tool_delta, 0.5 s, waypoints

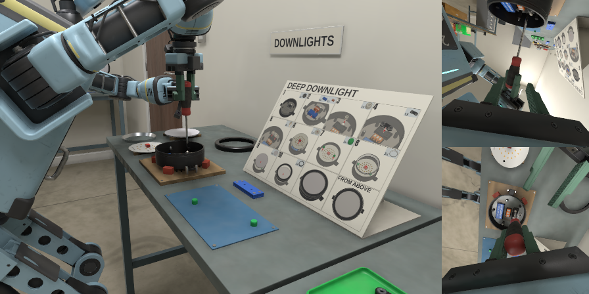R -102 116 947, 1 100 0, 59 -1 80, 29. L -115 130 1035, 18 0 -98, 98 0 18, 46. Base. Camera 335, 0 28 96, 100 -1 0

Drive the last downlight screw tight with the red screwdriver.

R492497498499501378472 L500500500 B500500500
